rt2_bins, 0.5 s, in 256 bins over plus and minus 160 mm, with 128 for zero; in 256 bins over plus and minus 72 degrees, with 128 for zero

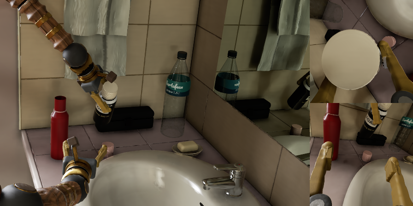R 496 231 134, 18 98 0, 98 -18 -3, 95. L 578 430 204, 54 27 -80, -27 -84 -47, 59. Camera 403 -939 790, 22 90 -39, 98 -19 10

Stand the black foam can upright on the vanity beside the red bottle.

0 128 128 127 128 128 128 14 107 156 119 129 129 104 129
